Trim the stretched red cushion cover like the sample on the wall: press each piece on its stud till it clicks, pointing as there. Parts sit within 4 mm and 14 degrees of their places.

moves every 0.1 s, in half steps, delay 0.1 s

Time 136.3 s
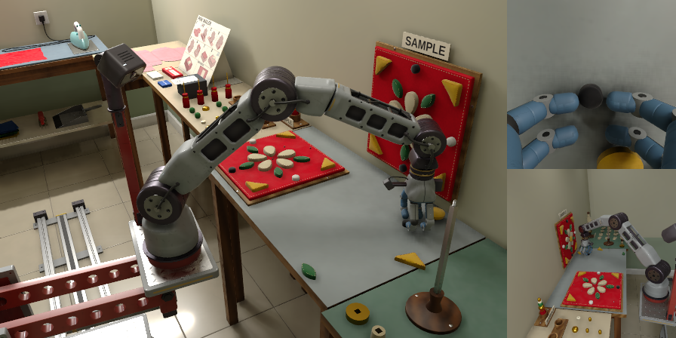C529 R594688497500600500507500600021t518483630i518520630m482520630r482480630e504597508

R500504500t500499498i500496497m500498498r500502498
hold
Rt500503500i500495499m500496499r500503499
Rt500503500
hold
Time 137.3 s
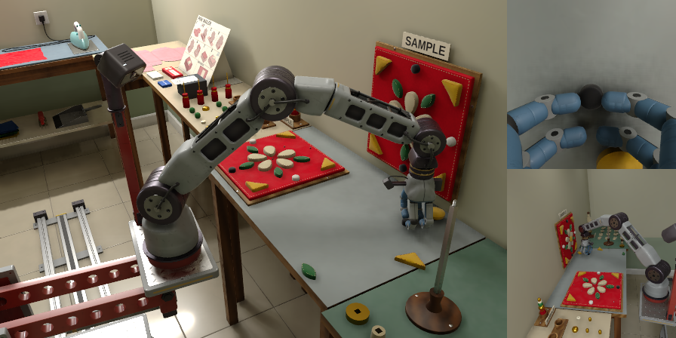C529 R593686497500600500507500600018t518483630i518517630m482512628r482487628e504596508

R483454536t500506498i500492497m500496499r500504499
R473470558t500507497i500490496m500496498r500505498
R460484586t500508496i500489495m500496498r500505498
R448494607t500509495i500487494m500496498r500504498
R442498620
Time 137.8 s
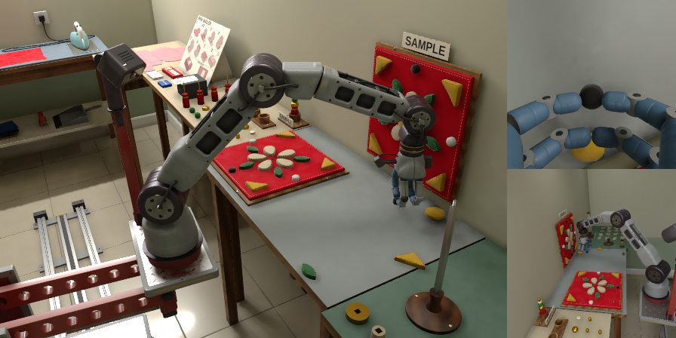C529 R588676510500600500507500600018t518484631i518517631m482507627r482492627e496589514

R440500622t500510494i500485493m500496498r500504498
R440500622
R442500620
R442500620
R440500622
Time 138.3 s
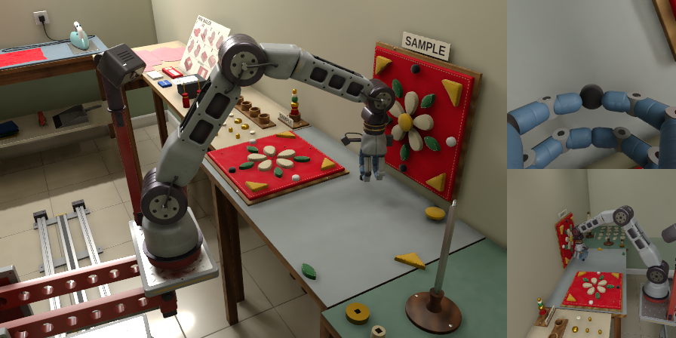C529 R572676542501600500507500600017t518484631i518517631m482506626r482493626e484580527

R440500622
R442500620
R442500620
R442498620
R443500619
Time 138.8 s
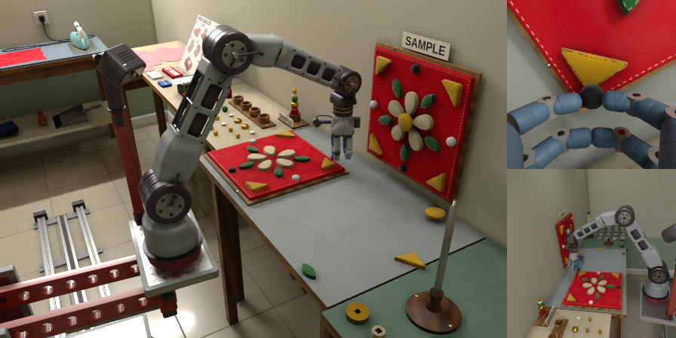C529 R555676575500600500507500600017t518484631i518517631m482506626r482493626e476578539

R446500612
R455502592
R467506568
R481512539
R492514516
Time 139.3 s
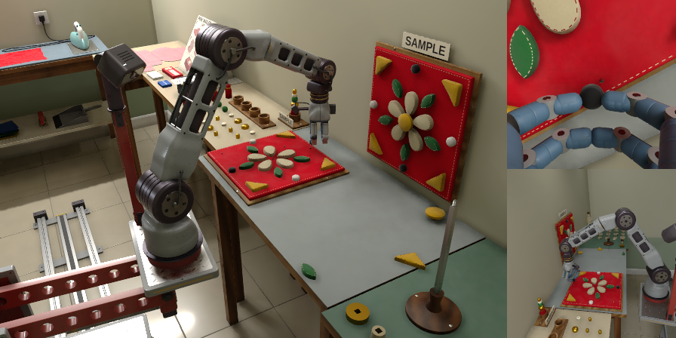C529 R542676602500600500507500600017t518484631i518517631m482506626r482493626e472579550

R499510504
hold
hold
hold
R500508497
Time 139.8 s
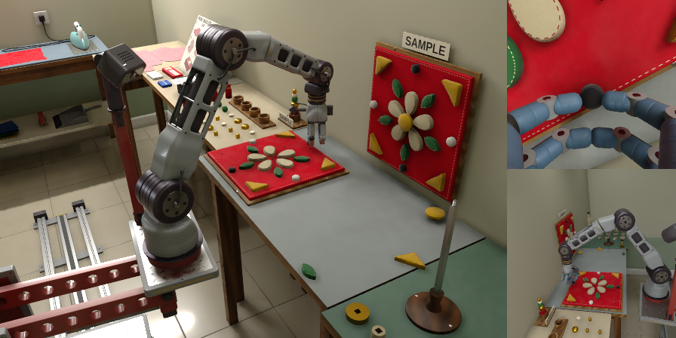C529 R541678604500600500507500600017t518484631i518517631m482506626r482493626e472579551

R500516497
R500520497
R500518500
R500526500m500496498r500504498
R500532500
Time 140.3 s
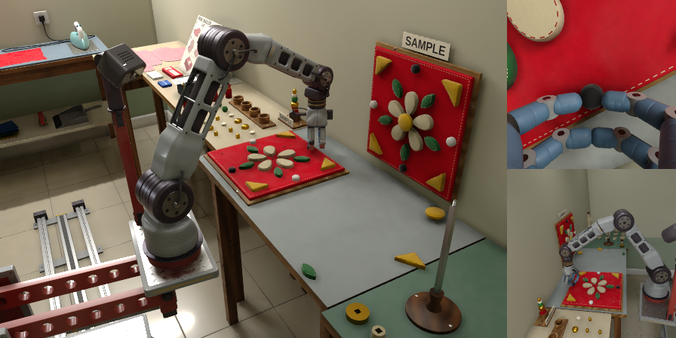C529 R541682603500600500507500600017t518484631i518517631m482506626r482493626e473580552

R500528500
R499522502
R499506502
R499492502
R499490502
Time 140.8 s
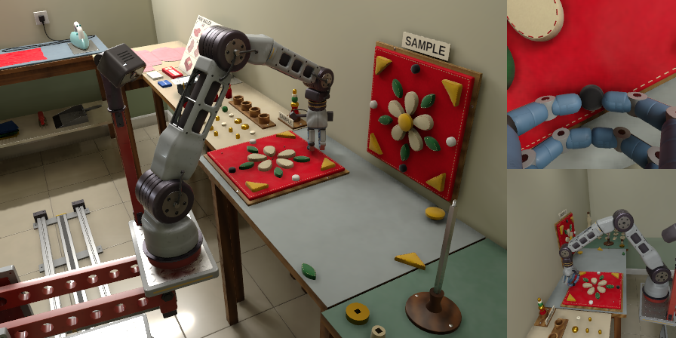C529 R541683603499600500507500600018t518484629i518518630m482506626r482493626e474580552

hold
Rt501511494i500485491
hold
Rt500508496i500488494m500497499r500503499
R500500500t500503499i500496498m500499500r500501500
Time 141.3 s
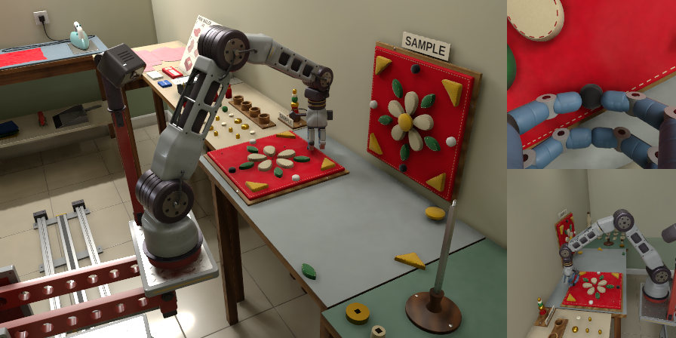C529 R541682603500600500506500600017t519484631i518517632m482506626r482493626e473580552

Rt499500500i500501500m500501500r500499500
R500490500t500499500
R500478497t500498500r500499500
R502468486500496500500i500502500m500502500r500498500
R501466467501492498500t500496499i500504499m500509502r500492502
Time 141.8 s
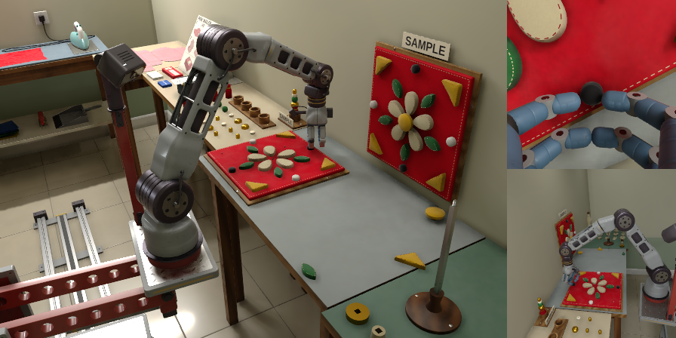C529 R541680603500600500507500600019t518483632i518518632m482507627r482492627e473580551

R501478436501488498500t500494499i500507499m500513503r500487503
R503492406500482497500t500492501i500509499m500516503r500485503
R509498380501478496500t500491501i500510499m500515502r500485502
R512498367501476496500t500490502i500511503m500514502r500487502
R519500365501476496500t500494500i500507502m500509501r500491501
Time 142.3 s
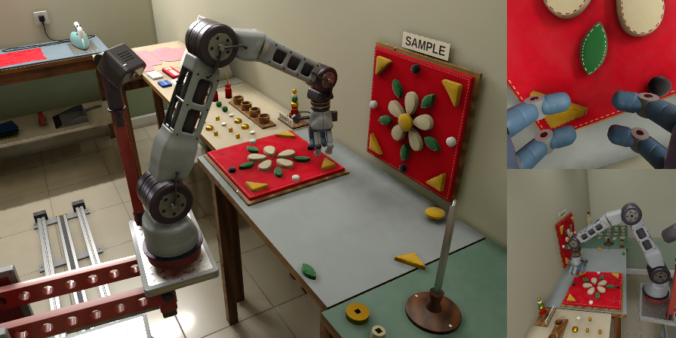C529 R542675583502600501493499600037t518473632i518527631m482523630r482477630e467573540

R528500370501478496500i500503500
R539500374498478496500t500500499i500500498
R551502379498476496500
R563502386499476494500
R575500391499478494500
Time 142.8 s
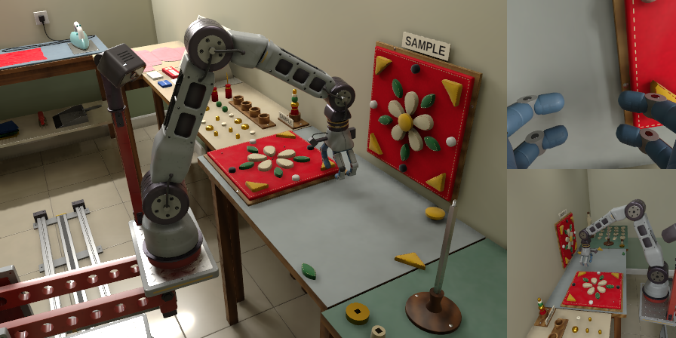C529 R553675546506600504469498595049t518468632i518533631m482532631r482468631e466571526

R587500398499478494500
R599500403499476494500
R611502410498476493500
R620502415498478493500
R625502422498478493500
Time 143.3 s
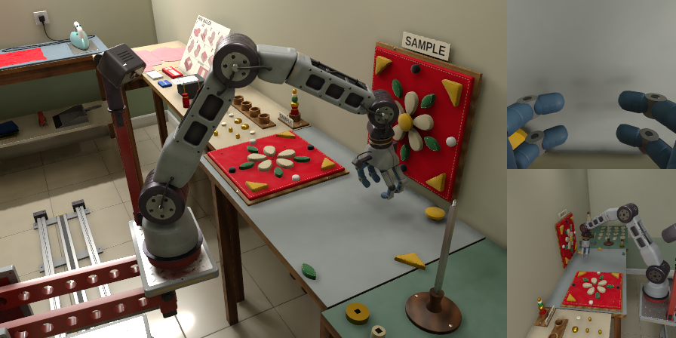C529 R580675519510599506449500586049t518468632i518533631m482532631r482468631e483579517

R622502427499478494500
R604504441498480496500
R578508456498484496500
R546512476498490496500
R519514490
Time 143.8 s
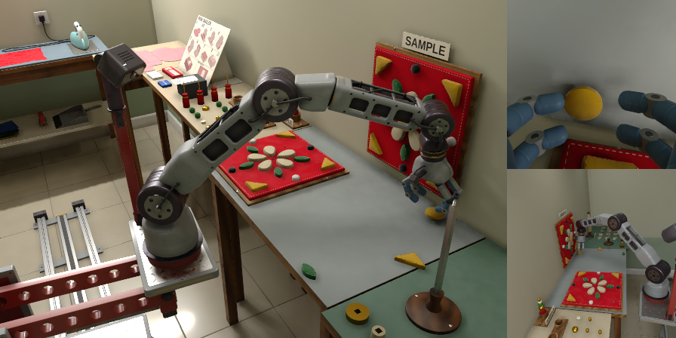C529 R606676503512599507435503576049t518468632i518533631m482532631r482468631e505598509

R505508497500500497500
hold
hold
hold
R502512504
R503524505
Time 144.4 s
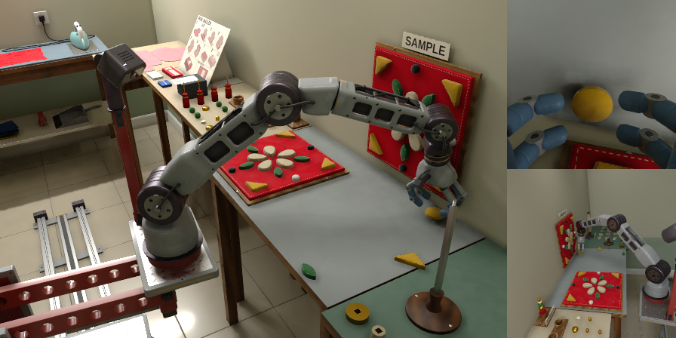C529 R608678503513599507434504575049t518468632i518533631m482532631r482468631e507600508

R503528503
R502520501
R500512500
hold
hold
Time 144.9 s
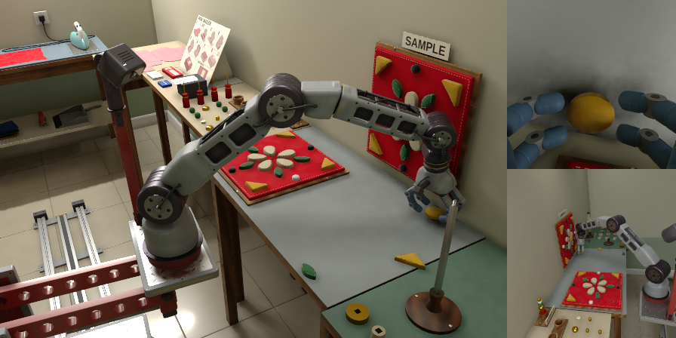C529 R608683503513599507434504575049t518468632i518533631m482532631r482468631e508601508

hold
R500502500t500503499i500496500m500497500r500503500
R500504500t500506499i500493500m500493500r500507500
R500504500t500509499i500490499m500490499r500510499
Ri500494500m500495500r500506500
Ri500495500r500502500
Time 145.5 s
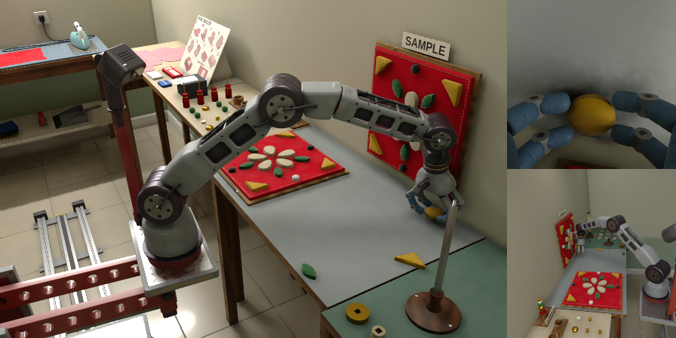C529 R608684503514599507435504575034t518475631i518525631m482526631r482474631e508601508

Rt500499499i500499499m500497498r500502499
Rt500500499i500496498m500493497r500505498
Rt500503498i500494497m500490496r500508497
Rt500503499i500496498m500493498r500505498
Rt500504498i500496498
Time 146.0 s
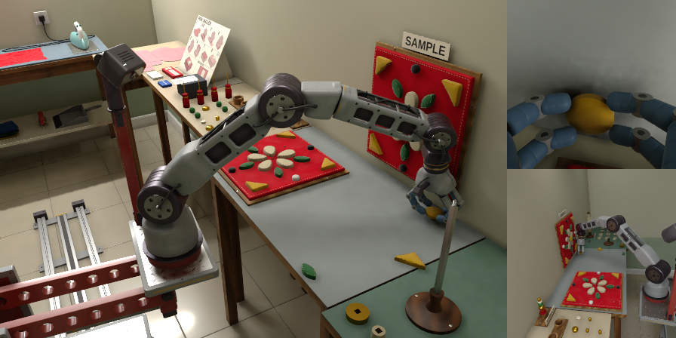C529 R608684503514599507434504575031t518474631i518521630m482524630r482479629e508601508

Ri500497499r500502500
R497502495t500504498m500495498r500501500
R490502487t500503499i500499500
R478500474
R468500466r500500501
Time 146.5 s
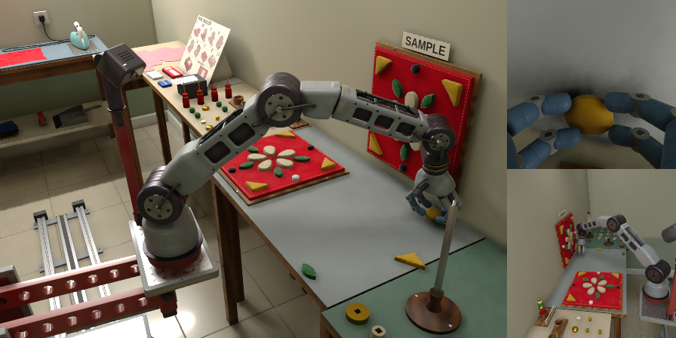C529 R607684501514599507435504576029t518474630i518519629m482524630r482481628e508601508

R465502463
R468502463
R475502471
R484502482t500504498i500499499m500494498
R492502491r500501500
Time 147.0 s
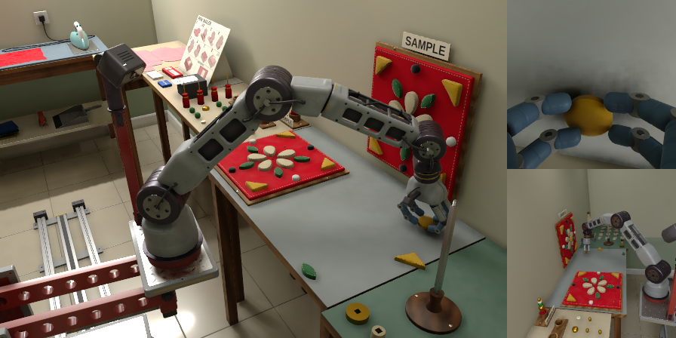C529 R599684493514599507435504575028t518475630i518519629m482524630r482482628e502595504

Ri500498499m500493497
Rt500504498i500498499m500492497r500502500
hold
Rt500503499m500494498r500501500
R500498500t500501500i500500501m500498499
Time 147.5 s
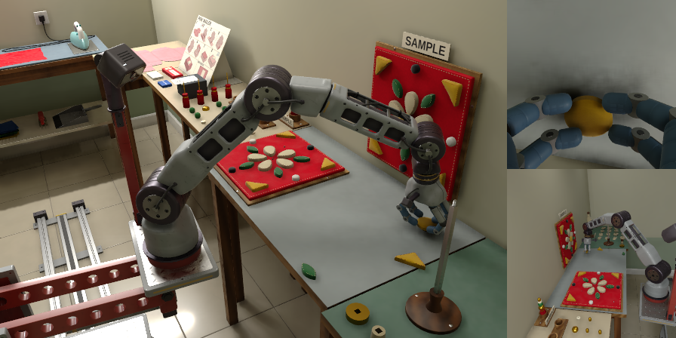C529 R598684492514599507435504575026t518475630i518517628m482524631r482483628e501594503

R500496500t500499500i500501500m500501500r500499500
R502486501i500502500r500498500
R502478501t500498500i500502500m500502500
R502476501496500505500t500497500i500507501m500504500r500493501
R502480501494500511500t500494500i500511502m500507500r500489502
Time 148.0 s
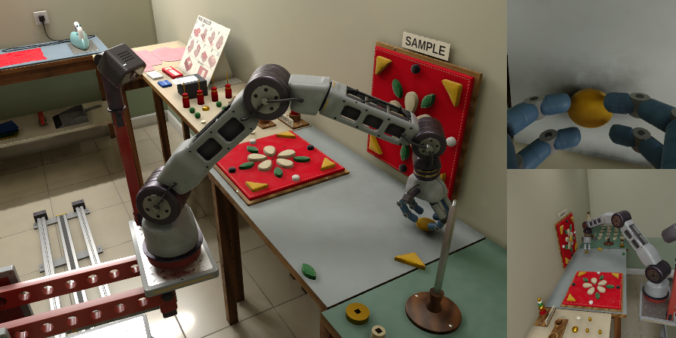C529 R598682492514599507435504576029t518474630i518519628m482525631r482481628e501594504

R503490503493500515500t500494502i500512504m500508503r500488504
R504496501492500519500i500509503m500505502r500491503
R504502501493500515500m500502501r500495502
hold
R500500500499500502500
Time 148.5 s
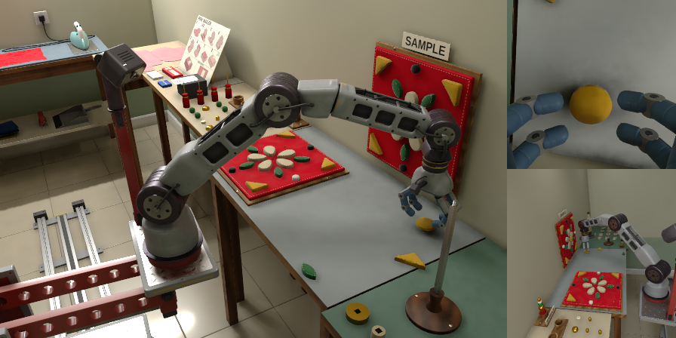C529 R599679492501600500434500575049t518467632i518532632m482533633r482468632e507600505

hold
hold
hold
R502518501t500504498i500497499m500497498r500503499
R503534503t500507498i500493499m500494498r500506499
R502532501t500510499i500490499m500491499r500510499
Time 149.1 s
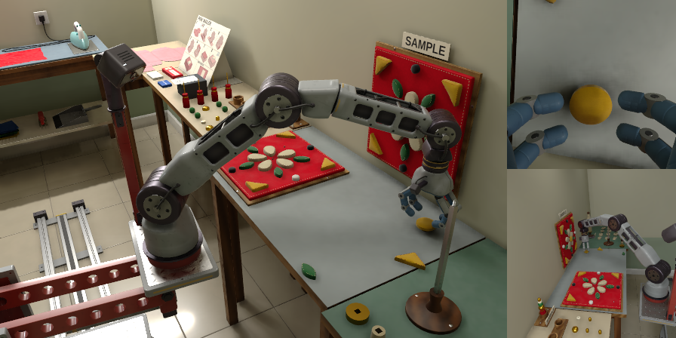C529 R599680492500600500434500575048t518468632i518532632m482532632r482468632e507600505

R500516500t500502500i500497499m500497499r500503499
R500506500t500503499i500494498m500493498r500507498
Rt500498500i500498500m500499500r500501500
Rt500500499i500497499m500497499r500503499
Rt500503499i500493498m500493498r500507498
Rt500506497i500489495m500489495r500512495
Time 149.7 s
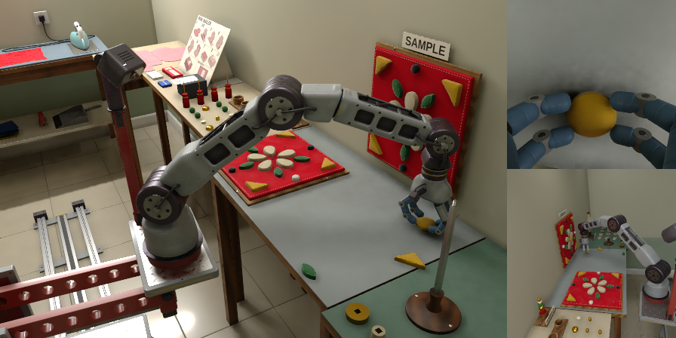C529 R599685493500600500434500575034t518474630i518524630m482526630r482474631e508602505

Rt500507497i500487494m500487494r500514494
R501500498m500487495
R501488498t500506498i500489496m500489496r500512495
R500472500t500505498i500491496m500491496r500510496
R496454505
R488446511i500491497m500491497
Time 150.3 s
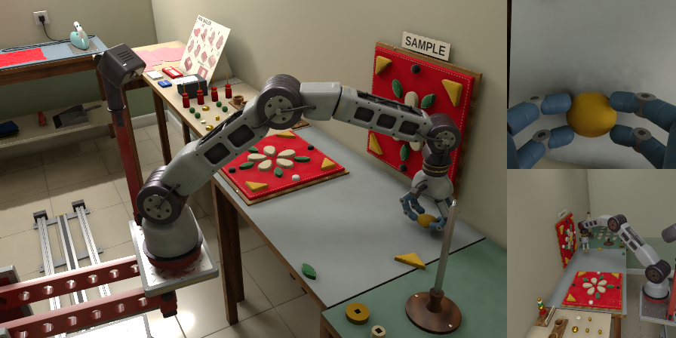C529 R599681492500600500434500575034t518474630i518524630m482525630r482474631e508601505

R473454527
R453470547
R431486570
R414496588
R407500594i500491496m500490496r500511496
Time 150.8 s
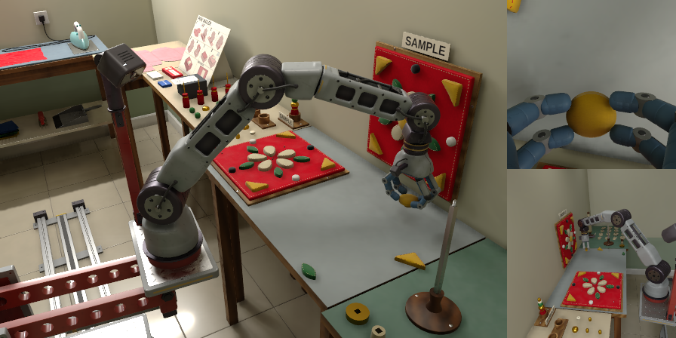C529 R587672505500600500434501575034t518474630i518524631m482525631r482474631e497590511

R402498596t500506497i500489495m500489495r500512495
R402498596502498501500t500507497i500488494m500488494r500513494
R404498597i500487494m500487494r500514494
R404500597
R404500597
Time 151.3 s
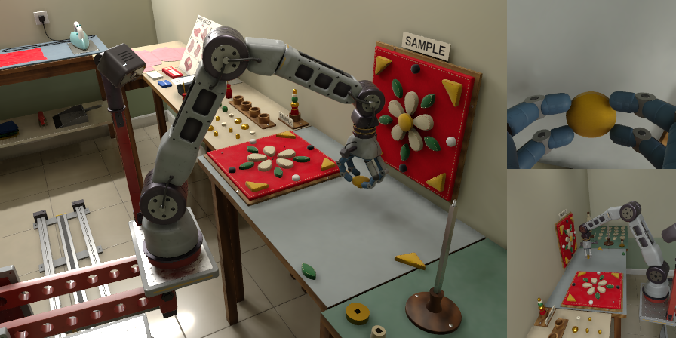C529 R561672531501600500434500575034t518474630i518524630m482525630r482474631e476575521

R402500596
R404498597
R404498597
R404500597
R402500596
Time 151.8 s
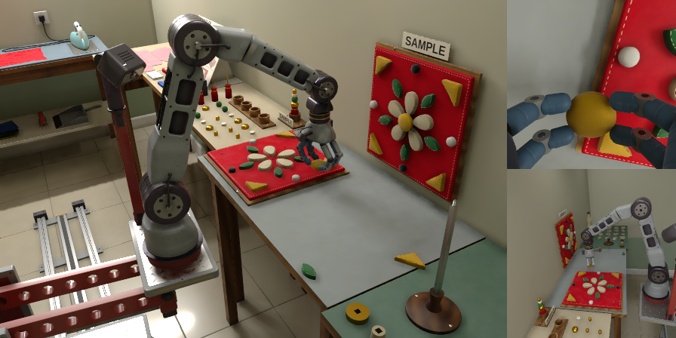C529 R535672557500600500434501575034t518474630i518524630m482525630r482474631e457568527

R404500597
R407498594
R412500591
R429504573
R447508555
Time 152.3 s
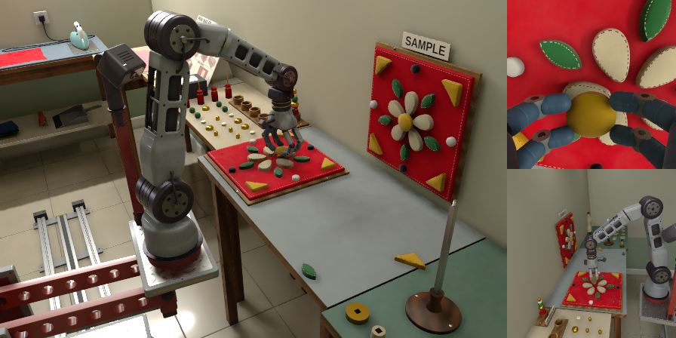C529 R509673581500600500434500575034t518474630i518524630m482525630r482474631e445565530

R470514533
R487518515t500505498i500491496m500491497r500510496
R496512505
hold
hold
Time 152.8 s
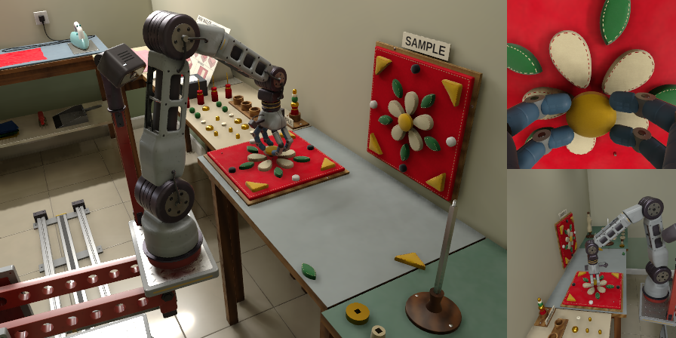C529 R504676587500600500434500575034t518474630i518524630m482525630r482474631e444565532

R501510498
R500518500
R500520500
R500520500
R498532499
R500540500m500490496r500511496
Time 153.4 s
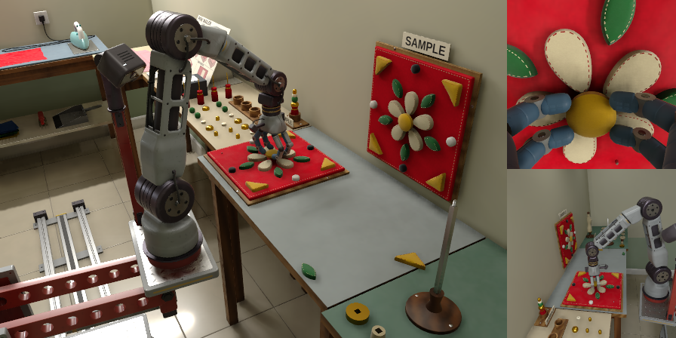C529 R503680587500600500434500575034t518474630i518524630m482525630r482474631e445566534

R500536500t500506498i500489496m500489496r500512496
R500522500t500506499i500490498m500490498r500512497
R501506498t500506499m500490498
R501490498497500500500
R500490500i500489497
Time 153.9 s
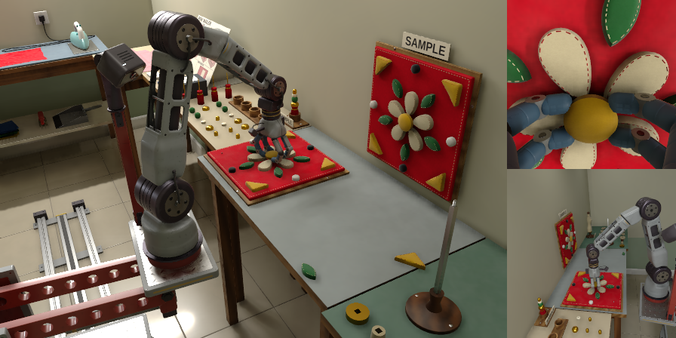C529 R503682587500600501434499575032t518476629i518523628m482523628r482476629e446566535

R502492501
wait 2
R502496501t500503499i500494498m500494498r500506498
Rt500499500i500499500m500499500r500501500
R502486501i500501500m500501500r500499500
R501474498
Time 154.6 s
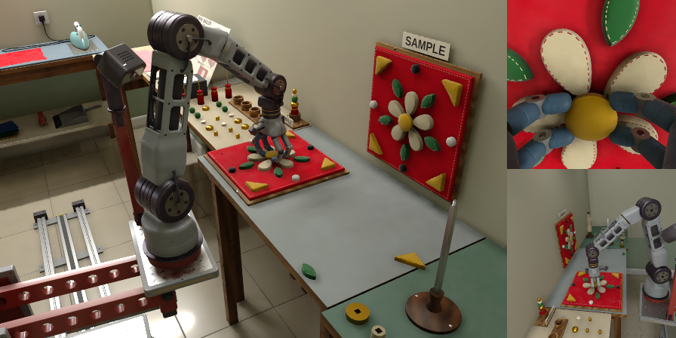C529 R503681587500600500434500575033t518475631i518524630m482524630r482475630e446566535

R503458484500508500500t500500499i500500499m500501499r500500499
R504458467500518500500t500499500i500501500r500498500
R507470435500530500500t500497500i500504500m500503500r500497500
R510488407500542500500
R512496382500550500500m500503501
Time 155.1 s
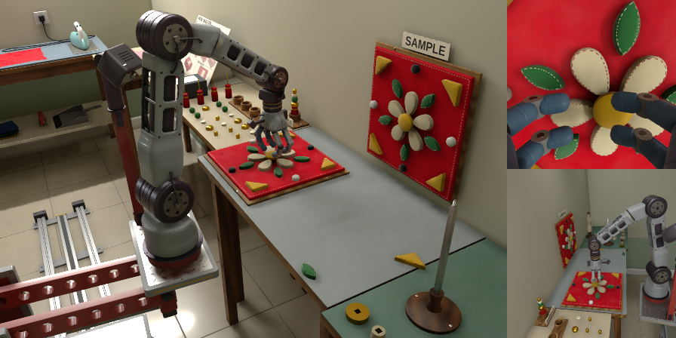C529 R504673580500600500444500583037t518473631i518526630m482526630r482473630e441564528

R513500368500554500500
R514500361497554500500
R515500359497554500500
R515500359497554500500
R515500359497554500500
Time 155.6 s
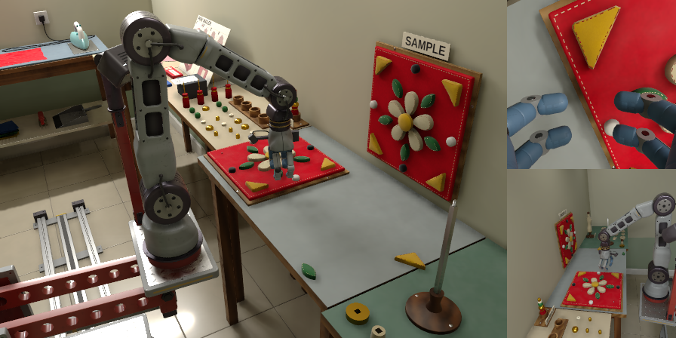C529 R509672541500600501494499600041t518471630i518529630m482529631r482472630e431563518

R515502359497554500500
R515502359497554500500
R515500359497554500500
R517500358497554500500
R517500358497554500500
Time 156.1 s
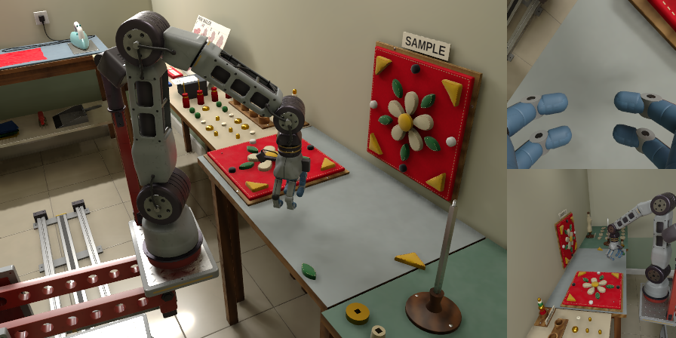C529 R512673508500600501539499592041t518471630i518529630m482529631r482472630e431563516

R515502359497554500500
R516504362497554500500
R515512369497552500500
R514530392497546500500
R511546421497538500500
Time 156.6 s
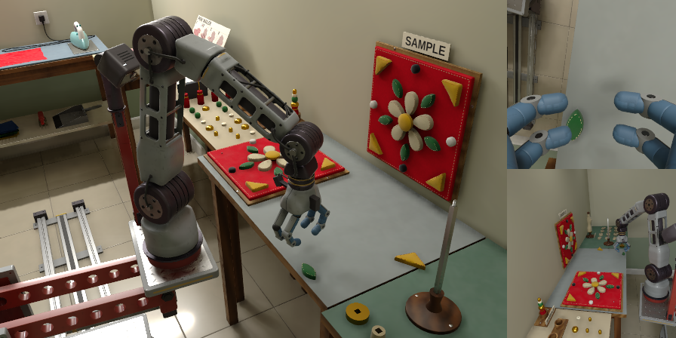C529 R516674468500600501581500559041t518471630i518529630m482529631r482472630e444565508

R507546454497524500500
R502534478498510499500
R502518494
R501506498
hold
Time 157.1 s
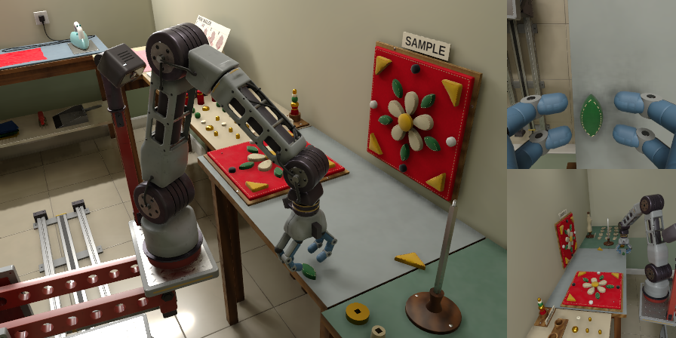C529 R518683459500600500589500546041t518471630i518529630m482529631r482472630e452567501

hold
R499518502500502500500t500504500i500499500m500498500r500501500
R499534502t500507500i500495500m500495500r500505500
R502530501t500510500i500492500m500491500r500508500
R500516500t500510500i500490501m500489500r500511501
R500508500t500507500i500489500m500489500r500511500
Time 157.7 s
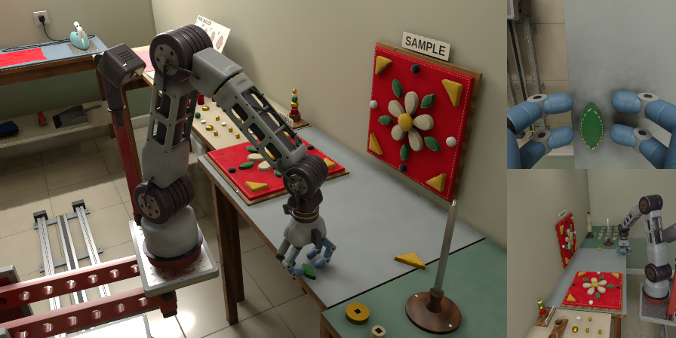C529 R518688459500600500589500545031t518478630i518525630m482524631r482476630e455568499

Rt500505500i500493500m500495500r500505500
Rt500504500i500495500m500501499r500499499
Rt500495500i500499500m500497499r500503499
Rt500496499i500496498m500492497r500508497
Rt500500497i500492495m500488495r500512495
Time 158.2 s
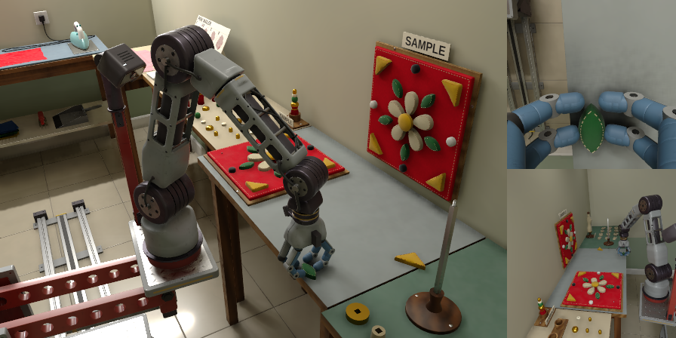C529 R518689459500600500589500545012t518486631i518515630m482520631r482480631e455568499

R500500500t500505496i500490494m500485493r500515493
R500490500i500493496
R500474500t500502499
R499456504500502500500i500499500
R501444511499504502500
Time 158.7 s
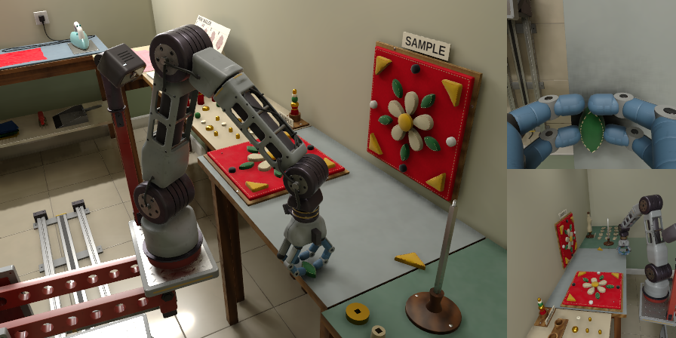C529 R518686459500600500589500545002t518487627i518505625m482519631r482481630e454568500

R500442534499508502500
R501448561500514500500r500514493
R500466594500518500500
R500486619500522500500
R500496635500524500500
